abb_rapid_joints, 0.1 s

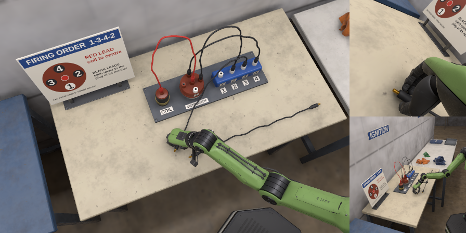R joints 41 -7 57 -63 -9, 692 -73 15, -2 0 -100, 98 20 -2, 22, tips 15 28 124, 23 65 125, 7 66 125, -10 40 66. Torso joints 789. Base. Camera 519 151 1242, 20 -24 -95, -78 -63 0
MoveAbsJ [41.2,-6.8,57.3,-63.4,-8.6], vmax, fine, tool0;
g_MoveTo 22.1;
Set_thumb [14.9,28.0,123.9];
Set_index [23.3,64.7,125.2];
Set_middle [6.8,65.5,125.1];
Set_ring [-9.9,39.9,66.0];
Set_torso [789.4];
Set_base [0.0,0.0,0.0];

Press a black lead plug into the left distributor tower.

MoveAbsJ [41.1,-6.8,56.6,-63.2,-8.7], vmax, fine, tool0;
g_MoveTo 23.5;
Set_thumb [15.6,28.0,123.9];
Set_index [23.6,66.5,125.4];
Set_middle [6.6,66.1,125.3];
Set_ring [-9.9,39.9,66.1];
